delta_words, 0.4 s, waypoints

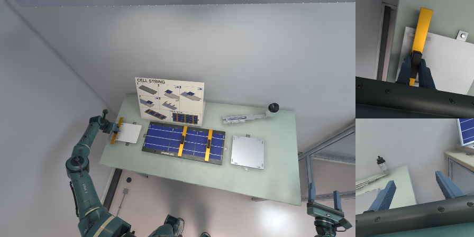R 509 911 71, 35 13 93, 93 4 -36, 82. L -567 1028 473, 5 98 20, 98 0 -20, 15. Base. Camera 1070, -13 88 45, 99 14 0

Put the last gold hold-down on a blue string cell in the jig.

L right 3 up 17 near 1 close 15
